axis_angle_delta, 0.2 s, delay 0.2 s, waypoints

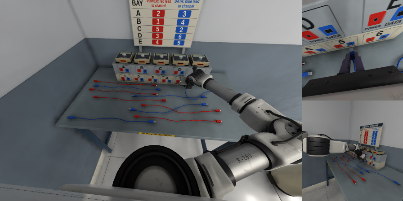R 837 -192 53, 64 0 -77, 1 -100 1, 14. Base. Head 5 50. Camera 247 7 545, 64 6 -77, 9 -100 0

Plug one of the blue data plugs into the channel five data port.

position: 0.2 0.0 -0.5; rotation: 0.45 0.35 -0.82 0.2; gripper: 0.0
base: 0.0 0.0 0.1
head: -0.5 -0.3
